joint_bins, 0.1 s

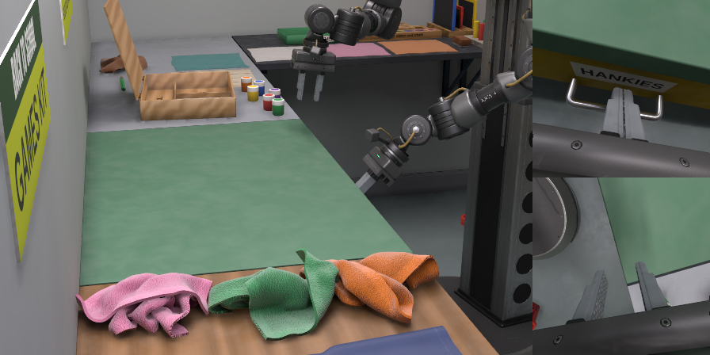R joints 0 18 -36 112 56 -100 -95, 377 -241 882, 14 -3 -99, 97 -21 14, 36. L joints 1 16 -52 74 21 -26 29, 439 141 738, 69 -15 -71, -22 -98 0, 0. Torso joints 933. Base. Camera 1297 1721 1437, -35 -87 -34, -93 38 -1

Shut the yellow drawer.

128 129 126 130 128 128 131 132 123 131 127 135 131 126 126 72 128 128 128 128
